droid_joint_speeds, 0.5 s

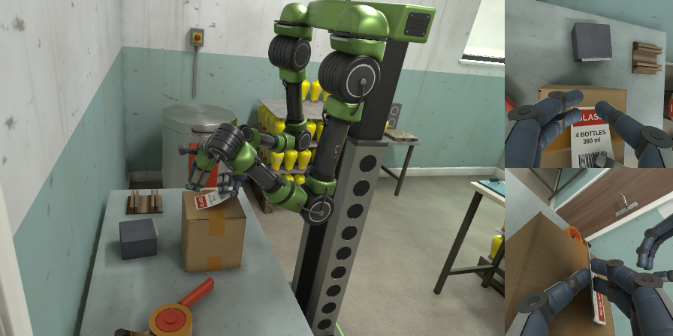R joints -29 -25 132 32 -84 -11, 339 66 239, 49 82 -30, 51 0 86, 0, tips 0 -5 145, 12 9 146, -12 8 146. L joints 4 -2 133 61 -103 110, 453 105 298, 30 -30 -90, -5 -95 30, 13, tips 0 15 146, 12 -15 147, -12 -15 147. Torso joints 635. Base. Camera 558 1038 785, -27 -87 -41, -96 25 11

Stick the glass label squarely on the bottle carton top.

[0.10, 0.14, -0.09, 0.20, -0.32, 0.19, 1.00, 0.000, 0.000, 0.000, 0.000, 0.000, 0.000, 0.000, 0.000, 0.000, -0.22, 0.02, -0.25, -0.02, -0.03, 0.28, 0.90, 0.000, 0.000, 0.000, 0.000, 0.000, 0.000, 0.000, 0.000, 0.000, 0.000, 0.000, 0.000, 0.000]
